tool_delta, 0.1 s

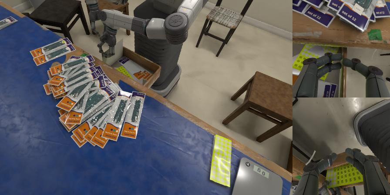R -267 700 957, 15 96 -24, 84 0 55, 21, tips 0 -19 146, 12 18 147, -12 19 147. L -225 719 758, -36 86 -36, -82 -10 57, 0, tips 0 10 129, 12 -5 131, -12 -6 130. Camera 1474, 5 84 54, 100 -5 0

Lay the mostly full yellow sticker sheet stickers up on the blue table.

R500500500500500500501i500500500m500500500 L505498494504500503500t500496498i500503498m500504498
